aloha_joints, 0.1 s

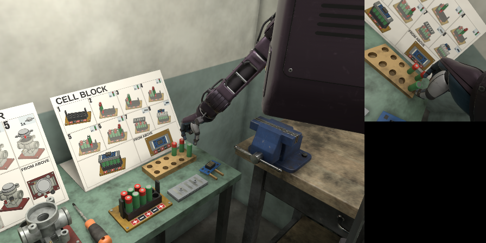R joints 28 66 -81 80 0 -26 103, 396 -419 888, 0 0 -100, 94 -34 0, 21, tips 13 16 105, 13 62 105, 6 36 62, -8 33 56, -18 32 49. Torso joints 898. Camera 79 393 1415, 35 -81 -47, -92 -40 2
[0.491, 1.144, -1.420, 1.394, -0.004, -0.455, 1.796, 0.25, 0.013, 0.016, 0.105, 0.013, 0.062, 0.105, 0.006, 0.036, 0.062, -0.008, 0.033, 0.056, -0.018, 0.032, 0.049, 0.898]

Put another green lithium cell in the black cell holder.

[0.471, 1.112, -1.406, 1.347, -0.030, -0.438, 1.811, 0.14, 0.013, 0.023, 0.105, 0.013, 0.057, 0.105, 0.006, 0.036, 0.062, -0.008, 0.033, 0.056, -0.018, 0.032, 0.049, 0.898]
